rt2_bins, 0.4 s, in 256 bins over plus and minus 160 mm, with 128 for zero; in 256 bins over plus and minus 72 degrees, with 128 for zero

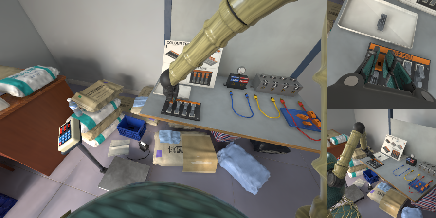R 726 103 57, 52 -1 -85, -3 -100 -1, 21. Head 13 45. Camera 129 19 545, 69 16 -70, 23 -97 0

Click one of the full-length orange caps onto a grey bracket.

0 128 128 133 128 128 128 255 128 128
